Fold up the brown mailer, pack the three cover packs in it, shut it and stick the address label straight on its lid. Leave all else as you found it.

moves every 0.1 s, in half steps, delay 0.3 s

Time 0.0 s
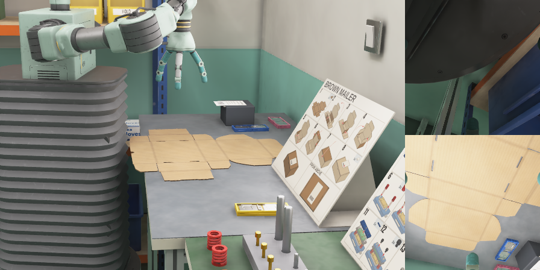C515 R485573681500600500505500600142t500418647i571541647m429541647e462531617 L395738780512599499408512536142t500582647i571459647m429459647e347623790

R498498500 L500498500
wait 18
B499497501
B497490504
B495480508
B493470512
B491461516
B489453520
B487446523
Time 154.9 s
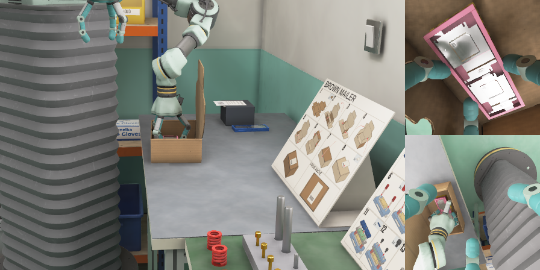C515 R438536631500600500422500562086t500449647i544525647m456526647e386469584 L475623682500600500600500508056t500543642i527482639m473482639e501525735

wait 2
Lt500493498i500504500m500503500
Lt500500501i499500500m501500500
Lt500502502i501499502m499499502
Lt500501503i503499504m497499504
Lt500502504i504499506m496498506
Lt500505503i508497505m491496506
Lt500512501i512495503m486495504
Lt500506500
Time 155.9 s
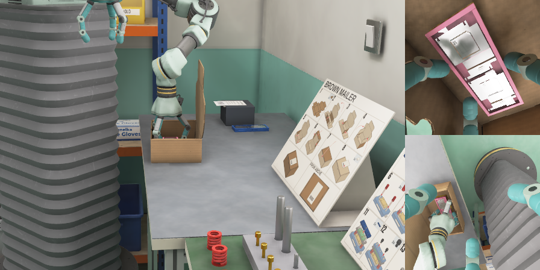C515 R438536631500600500422500562086t500449647i544525647m456526647e386469584 L475623682500600500600500508062t500546646i530480644m471480643e501525735

Lt500500499
Lt500496500i503499500
Lt500499500i500501500m501501500
Lt500498500i501500500m499500500
Lt500498500m499500500
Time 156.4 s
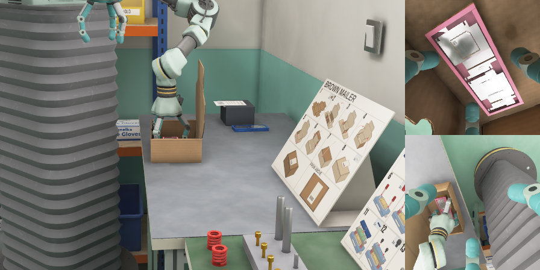C515 R438536631500600500422500562086t500449647i544525647m456526647e386469584 L475623682500600500600500508084t500553647i542475647m458475647e501525735

Lm499500500
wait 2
L498454500t500501500i501499500m499499500
L498410500
L500376502500502500500e532418506
L498368508e532410508
L495362514500506500500e529404514
L491358522500508500500e525402519
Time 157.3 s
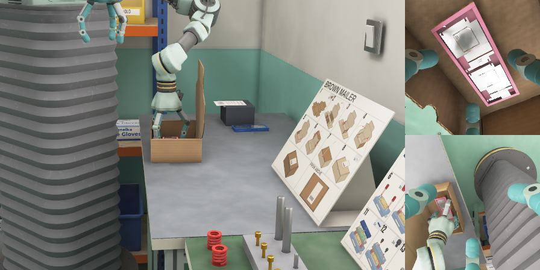C515 R438536631500600500422500562086t500449647i544525647m456526647e386469584 L475616682500600500600500508084t500550647i543475647m457475647e503521736

L490352530500512500500
L488348537502514500500
L492346544502518500500
L499350550502520500500
L524368567502528500500
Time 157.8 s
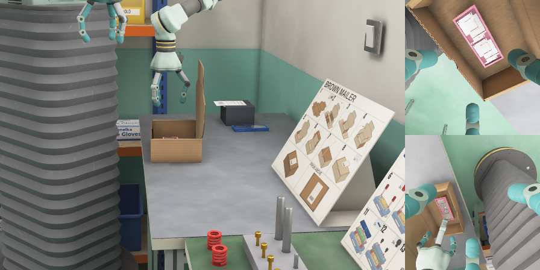C515 R438536631500600500422500562086t500449647i544525647m456526647e386469584 L474585685500600499600500503085t500551647i543475647m456475647e509500740

L554394583502536502500
L585432597502544502500e480442647
L605466604500548502500e468468648
L615490604500550500500
L617506604500550500500
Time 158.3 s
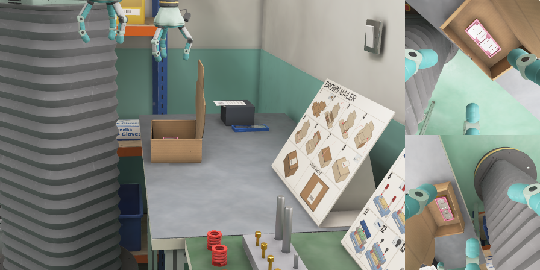C515 R438536631500600500422500562086t500449647i544525647m456526647e386469584 L479552700500600500598500481085t500551647i543475647m456475647e509475765

L615520600502552498500
L611538594502554498500
L604560586502554498500
L596578577500554498500
L590592573500554498500
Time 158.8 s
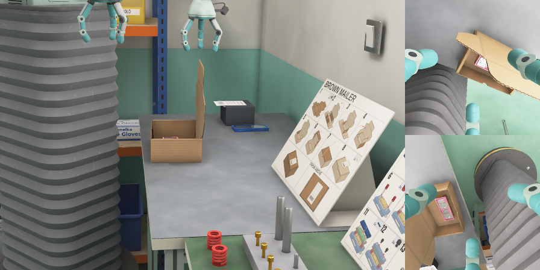C515 R438535631500600500422500562086t500449647i544525647m456526647e386469584 L506553724499600500584500445085t500551647i543475647m456475647e501476793

L586598569500554496500e502546504
L585600567500552496500e506548496
L581602566500552498500
L577602562500550498500
L569600554500546498500
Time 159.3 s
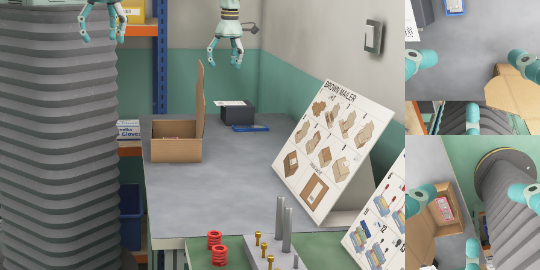C515 R438536631500600500422500562086t500449647i544525647m456526647e386469584 L526570739499600500558500418085t500551647i543475647m456475647e498483798

L556602543500536496500
L540604532500526498500
L521606517500516498500
L508600506
L498568500
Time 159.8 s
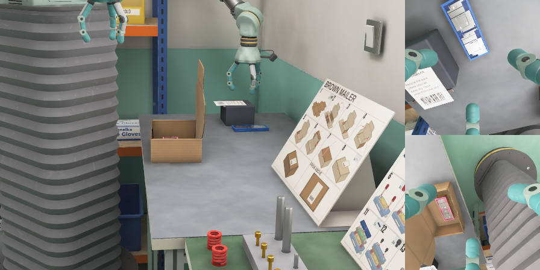C515 R438536631500600500422500562086t500449647i544525647m456526647e386469584 L543594752499600500525500403085t500551647i543475647m456475647e501494793

L496530500
hold
hold
hold
hold
